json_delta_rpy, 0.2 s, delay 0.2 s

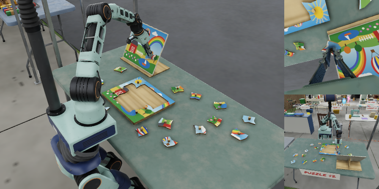R 630 357 180, 40 0 -91, 1 100 0, 12. Base. Camera -310 -908 1019, 46 66 -59, 81 -59 -3

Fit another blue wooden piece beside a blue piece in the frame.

{"arm": {"grip": 0.00}, "base": {"forward": -0.1, "left": -9.5, "turn_left": 0.0}}
